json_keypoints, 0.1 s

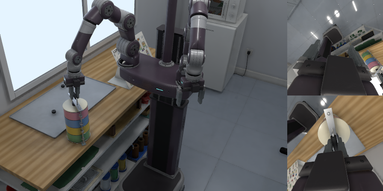R 411 -290 277, 7 -4 -100, 86 -50 8, 20. L 270 283 387, 1 0 -100, 71 -71 0, 94. Base. Camera 1352 652 1174, -72 -41 -56, -51 86 4
{"right": {"points": [401.9, -285.2, 396.9, 393.3, -279.7, 275.7, 428.0, -299.8, 279.0]}, "left": {"points": [268.8, 283.0, 507.1, 309.7, 242.6, 387.3, 229.3, 323.4, 386.9]}, "base": [0.0, 0.0, 0.000]}

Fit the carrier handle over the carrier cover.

{"right": {"points": [401.7, -284.7, 397.1, 386.0, -275.2, 275.2, 434.9, -303.4, 279.8]}, "left": {"points": [268.9, 283.0, 507.1, 309.8, 242.6, 387.3, 229.4, 323.4, 386.9]}}
